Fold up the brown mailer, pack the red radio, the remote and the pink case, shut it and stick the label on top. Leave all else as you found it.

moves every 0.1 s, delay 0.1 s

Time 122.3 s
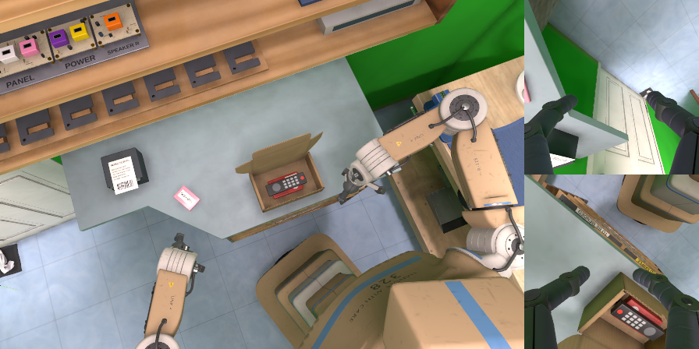C576 R570770310501600500445501416047t500468646i500531647e611677331 L431780264465593515461500408077t500547646i500454647e451686205

B506516430
B506515435
B505513443
B504512451
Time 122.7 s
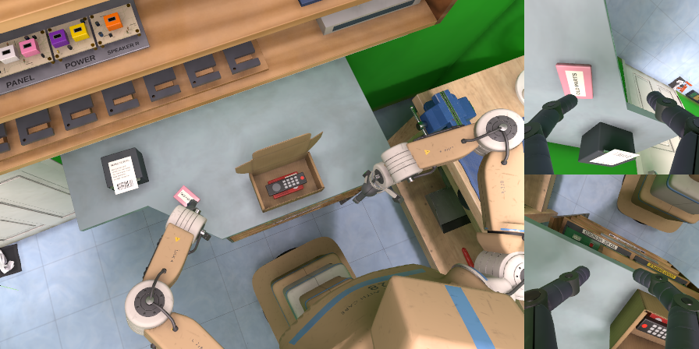C576 R584770307501600500429501429047t500468646i500531647e628677318 L438780291469593522443500418077t500547646i500454647e445686229

B503510459
B503507469
B502505479
B501502490
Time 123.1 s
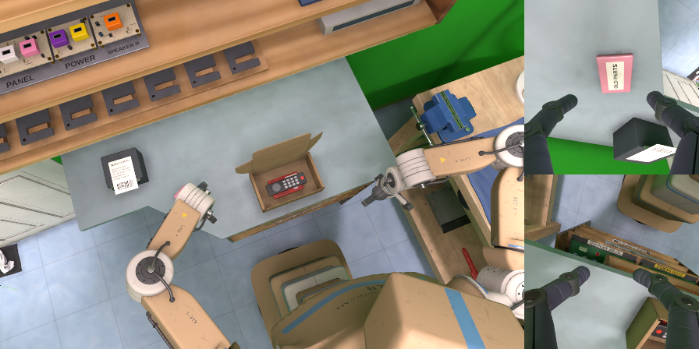C576 R591770304501600500422501438047t500468646i500531647e637677309 L444780305472593525434500425077t500547646i500454647e444686244

hold
hold
hold
hold
